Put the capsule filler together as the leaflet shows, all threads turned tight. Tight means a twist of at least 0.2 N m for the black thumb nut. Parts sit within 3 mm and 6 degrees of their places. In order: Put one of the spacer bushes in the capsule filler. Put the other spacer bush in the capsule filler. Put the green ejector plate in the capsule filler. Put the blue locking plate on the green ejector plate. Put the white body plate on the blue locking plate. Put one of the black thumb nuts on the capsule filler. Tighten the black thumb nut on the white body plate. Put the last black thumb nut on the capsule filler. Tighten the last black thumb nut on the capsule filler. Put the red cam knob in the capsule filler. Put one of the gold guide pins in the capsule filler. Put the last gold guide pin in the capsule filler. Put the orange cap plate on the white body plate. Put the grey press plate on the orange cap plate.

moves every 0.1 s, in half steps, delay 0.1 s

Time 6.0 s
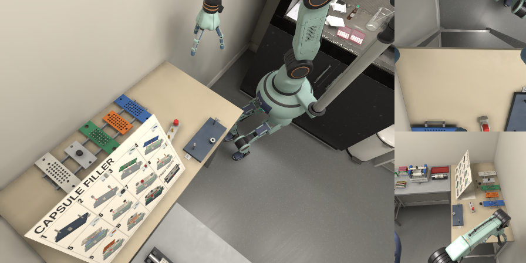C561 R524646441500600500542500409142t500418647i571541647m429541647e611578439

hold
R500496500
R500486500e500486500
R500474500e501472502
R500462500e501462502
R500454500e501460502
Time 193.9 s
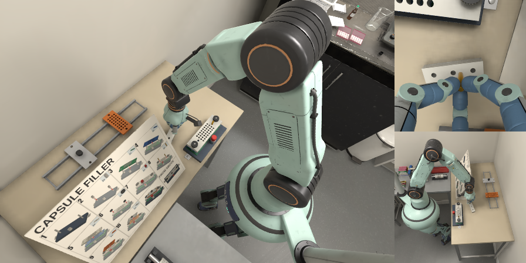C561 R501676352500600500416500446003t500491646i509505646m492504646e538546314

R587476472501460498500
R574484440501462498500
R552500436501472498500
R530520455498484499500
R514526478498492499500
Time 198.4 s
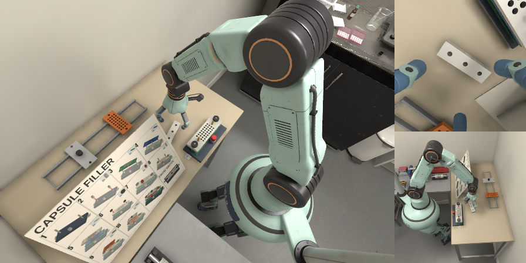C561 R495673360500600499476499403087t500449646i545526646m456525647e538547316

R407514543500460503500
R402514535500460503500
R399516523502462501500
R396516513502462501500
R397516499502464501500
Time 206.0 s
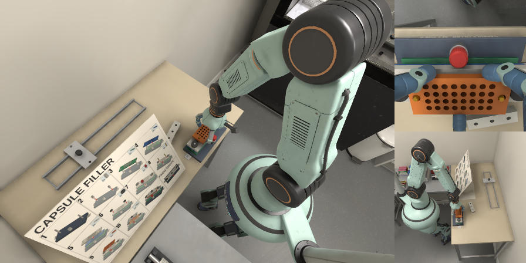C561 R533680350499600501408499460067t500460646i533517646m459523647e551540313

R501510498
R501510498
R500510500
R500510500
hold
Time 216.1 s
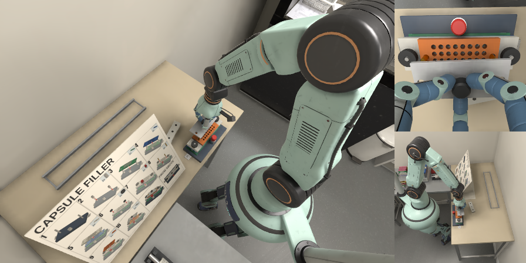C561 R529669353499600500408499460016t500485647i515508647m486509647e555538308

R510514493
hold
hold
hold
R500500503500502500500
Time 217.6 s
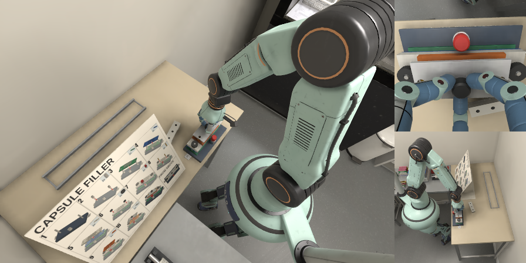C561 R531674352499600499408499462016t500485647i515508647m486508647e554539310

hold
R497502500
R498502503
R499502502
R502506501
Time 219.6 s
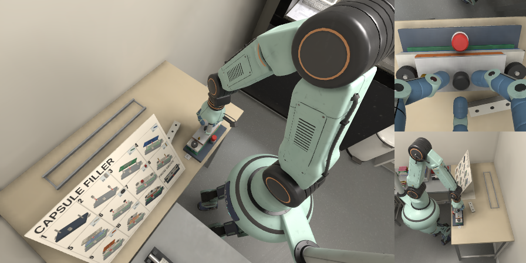C561 R531672352499600499408499462038t500473647i524513647m477514647e554538310

R500418500i506504500
R500422500
R499438502
R499458502
R499480502
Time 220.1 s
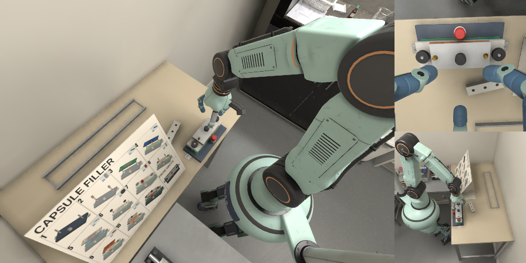C561 R531653352499600500408499462060t500462647i533519647m467519647e564534296

hold
hold
hold
hold
hold
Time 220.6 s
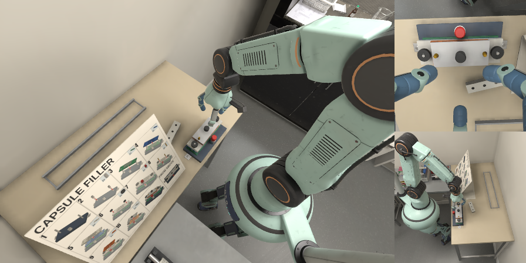C561 R531651352499600499408499462060t500462647i533519647m467519647e565533295

hold
hold
hold
hold
hold
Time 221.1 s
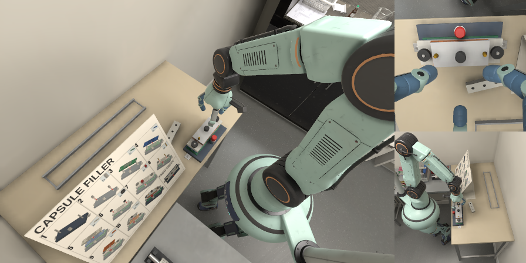C561 R531651352499600499408499462060t500462647i533519647m467519647e565533295

done
